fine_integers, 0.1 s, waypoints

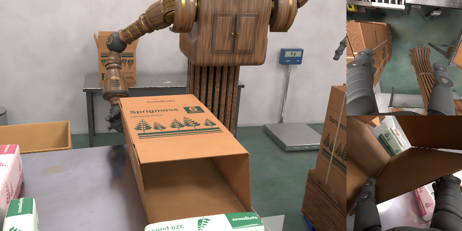R 303 -478 105, 100 7 7, -3 -50 87, 126, tips 0 -76 145, 23 75 146, 0 74 147, -23 74 147. L 435 370 421, 0 0 -100, 0 -100 0, 126, tips 0 76 145, 23 -74 147, 0 -74 147, -23 -74 147. Camera 1574 -511 669, -92 17 -37, 17 99 3
30327,-47790,10547,14973,9401,16699,12610,0,-7550,14499,2303,7519,14647,0,7367,14672,-2303,7367,14672,43497,37000,42106,-31414,-2,-1,12610,0,7576,14485,2303,-7410,14652,0,-7410,14652,-2303,-7410,14652

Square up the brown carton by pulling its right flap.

30121,-46505,10730,14106,10123,15807,12610,0,-7528,14510,2303,7360,14675,0,7360,14675,-2303,7360,14675,43524,37011,42035,-31416,-1,-1,12610,0,7576,14485,2303,-7410,14652,0,-7410,14652,-2303,-7410,14652
